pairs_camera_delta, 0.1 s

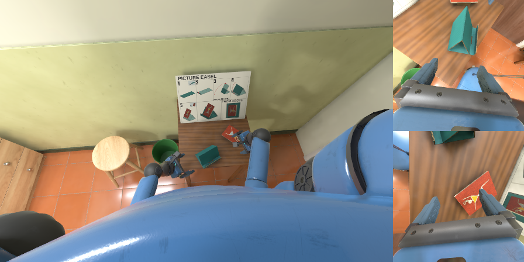R 241 73 953, -22 22 95, -45 -89 10, 94. L -53 174 882, 59 1 81, 52 76 -38, 94. Base. Camera 1701, 0 -45 -89

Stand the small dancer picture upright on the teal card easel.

R: position x=+10 y=-12 z=+6 rotation rx=-4.5 ry=+3.1 rz=+17.4 | L: position x=+0 y=+0 z=+0 | base forward=+0 left=+0 turn_left=+0.0
